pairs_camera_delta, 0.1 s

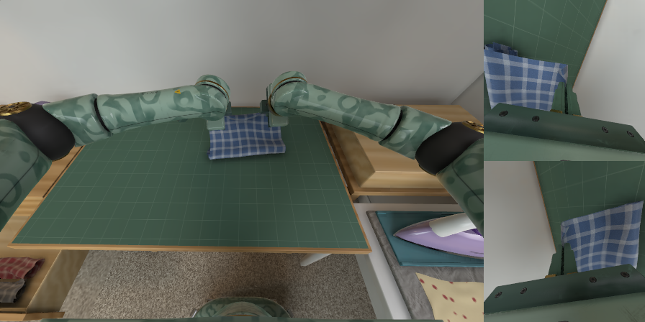R 91 -160 595, -6 -9 99, 7 99 9, 2. L -80 -149 587, -6 -9 99, -7 -99 -9, 2. Base. Head 0 52. Camera 1283, 0 -62 -78

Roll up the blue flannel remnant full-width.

R: position x=-1 y=+2 z=+17 rotation rx=+0.7 ry=+0.0 rz=-0.1 grip=+1 | L: position x=-1 y=+1 z=+17 rotation rx=+0.6 ry=-0.1 rz=+0.1 grip=+1 | head pan=+0.0 tilt=+0.1
